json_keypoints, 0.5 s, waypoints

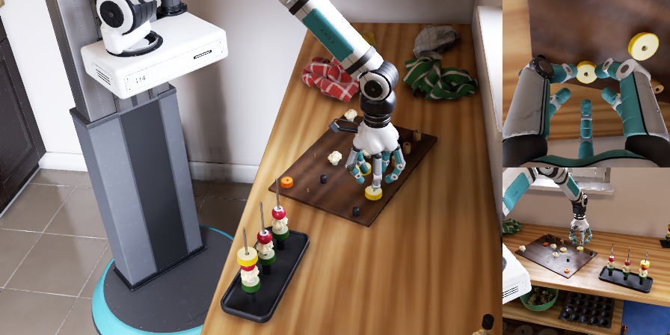R 634 279 892, 0 -1 -100, 39 92 -1, 49, tips 0 -33 147, 31 -10 147, 19 27 147, -19 26 146, -31 -10 146. Base. Camera 1431 -606 1797, -67 45 -59, 61 79 -8
{"arm": {"points": [634.0, 280.0, 1011.8, 620.3, 247.2, 892.1, 647.4, 311.0, 891.6], "thumb": [0.0, -32.9, 146.5], "index": [31.0, -10.0, 146.8], "middle": [18.9, 26.6, 146.9], "ring": [-19.3, 26.3, 146.5], "little": [-31.3, -10.2, 146.4]}, "base": [0.0, 0.0, 0.000]}

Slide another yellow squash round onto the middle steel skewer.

{"arm": {"points": [634.0, 278.3, 974.9, 621.3, 248.4, 854.9, 646.8, 308.3, 854.9], "thumb": [0.0, -29.3, 146.5], "index": [27.5, -8.4, 146.8], "middle": [16.9, 23.1, 146.9], "ring": [-17.3, 23.8, 146.4], "little": [-28.8, -9.7, 146.4]}, "base": [-0.1, -0.2, 0.000]}
